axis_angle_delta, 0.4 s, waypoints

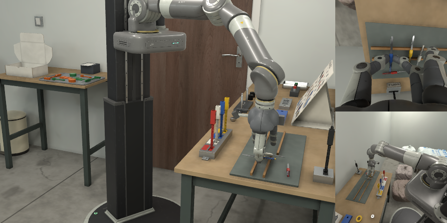R 751 32 56, -7 9 -99, -55 82 12, 4, tips 0 -15 175, 30 102 174, 0 12 178, -30 107 171. Base. Camera 1550 -913 556, -79 55 -28, 57 82 2

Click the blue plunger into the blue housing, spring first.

position: -3.0 1.1 6.3; rotation: 0.58 0.37 -0.73 24.7; gripper: 0.0; thumb: 0.0 2.2 -1.1; index: 0.0 0.6 -0.4; middle: 0.0 -3.5 -2.0; ring: 0.0 0.2 -0.1
